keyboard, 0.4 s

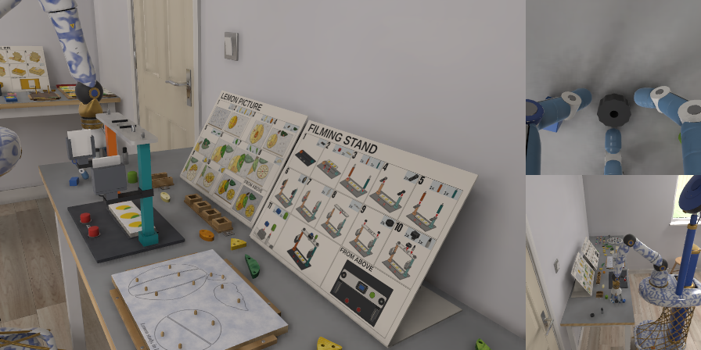R -480 458 1239, 0 100 0, 100 0 -4, 49, tips 0 -33 146, 28 16 147, -28 16 146. Base. Camera 476, 1 33 94, 100 -4 0

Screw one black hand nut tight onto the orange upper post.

> x19 thumb 0 11 0 index -10 -7 0 middle 10 -5 0
